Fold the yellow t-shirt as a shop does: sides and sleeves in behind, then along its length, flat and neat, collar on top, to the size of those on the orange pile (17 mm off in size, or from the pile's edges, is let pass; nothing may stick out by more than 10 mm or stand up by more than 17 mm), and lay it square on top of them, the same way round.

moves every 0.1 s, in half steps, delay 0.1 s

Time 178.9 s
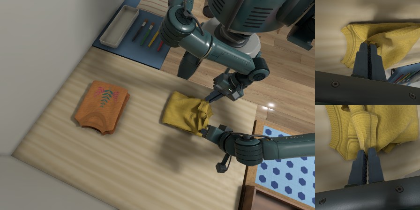C567 R559658321452587487416458534005e518585343 L551657287474587542415459534003e637592275

R510526497e507544505 L510530497
R507518499e504532505 L506522498
R503512500e503520503 L504516499
R502506499
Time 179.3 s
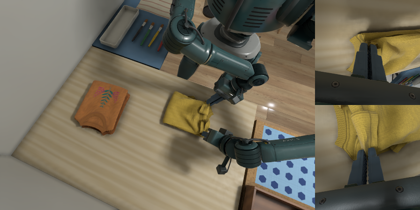C567 R562664320451586488416457534005e520593344 L553664286474587543416458533003e638595276

hold
hold
hold
hold
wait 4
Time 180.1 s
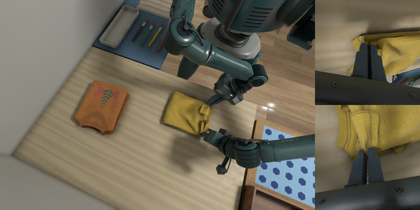C567 R562665320451586488416457534005e520594344 L553665285474587543416458533003e638595276

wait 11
R500500500500500500523 L500500500500500500523
hold
hold
hold
hold
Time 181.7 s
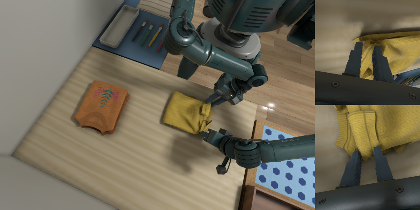C567 R562665320451587488416458534026e520594344 L553665285474587543416458533022e638595276

hold
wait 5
R506500498498500494500 L506500498496500495500
R512500495495500488503 L512498495495500491503
R516496494493500482500 L515494493493500485500
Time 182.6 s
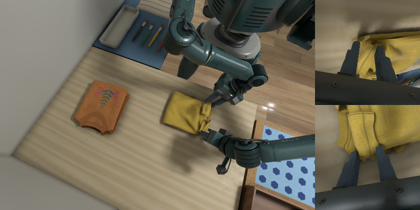C567 R562665320452587488416458534028e519594344 L554665285474587542415458533026e638595276

R519490495491500476500 L518490493491500479500
R519480495490500472500 L515480493491500476500
R515470496490500472500 L512470493491500476500
R509466498491500476500 L506466495492500478500
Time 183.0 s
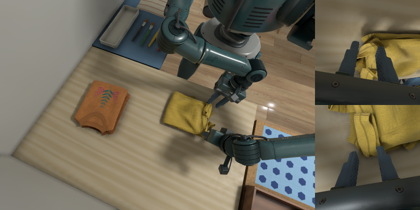C567 R567663318467593481410475536031e513594345 L557663284487592536410473536029e636592275

R504466499492500481503 L502464499492500481503
R494466502494500487500 L491464502493500485500
R482466507498500491500 L480466504497500490500
R469466513498500494500 L468468506498500491500e455478496
